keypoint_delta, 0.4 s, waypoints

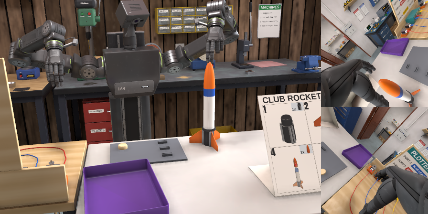R -379 246 1188, 0 100 0, 22 0 -98, 81, tips 13 -10 103, 18 89 104, 3 90 105, -11 90 102, -24 88 86. L 182 187 1219, -1 100 0, 21 1 98, 76, tips 12 5 105, 20 -84 105, 5 -84 105, -8 -34 55, -18 -33 50. Base. Camera 533, -1 29 96, 100 3 0

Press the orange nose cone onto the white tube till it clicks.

R500500501t500500500i500500500m500500500r500500500 L561479562502501503500501495t500500500i500500501m500500501l500500499 B500500500
